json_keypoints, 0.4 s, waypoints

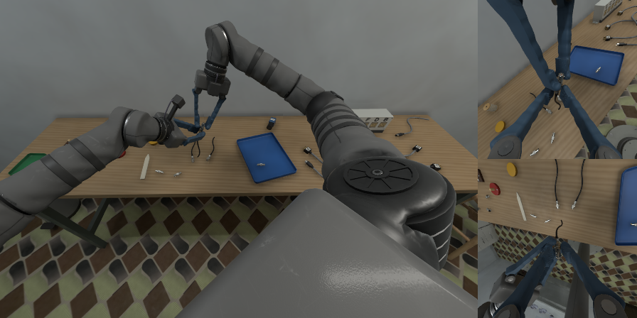R 540 -306 240, 4 39 -92, -46 -81 -36, 18. L 545 -285 210, 20 -75 -63, -94 3 -34, 13. Camera 78 -52 644, 49 -44 -75, -67 -74 0
{"right": {"points": [536.0, -353.0, 350.5, 549.0, -290.8, 246.9, 531.8, -321.3, 233.3]}, "left": {"points": [520.5, -194.8, 285.2, 529.6, -284.5, 204.4, 560.5, -285.6, 215.6]}}

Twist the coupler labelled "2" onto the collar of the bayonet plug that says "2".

{"right": {"points": [536.0, -352.6, 350.3, 544.9, -297.5, 243.6, 535.7, -313.7, 236.4]}, "left": {"points": [519.7, -194.8, 285.2, 535.4, -284.6, 206.5, 554.1, -285.2, 213.5]}}
